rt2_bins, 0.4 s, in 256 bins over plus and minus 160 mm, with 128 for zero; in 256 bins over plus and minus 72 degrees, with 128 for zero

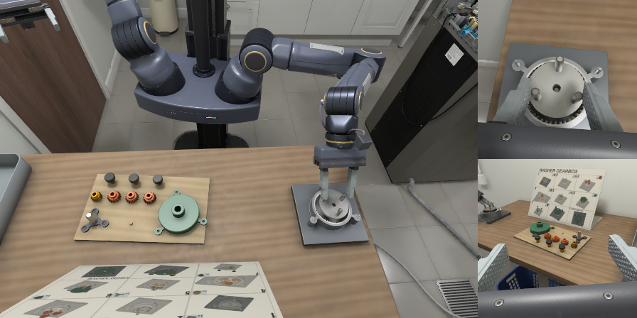R 229 -391 1132, 74 66 -12, 67 -74 4, 110. L 506 434 955, 66 13 -74, 19 -98 0, 56. Base. Camera 842 196 1543, -57 -2 -82, -10 99 5

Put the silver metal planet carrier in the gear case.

0 128 128 128 128 128 128 0 128 128 111 128 128 128 148 128 128 128
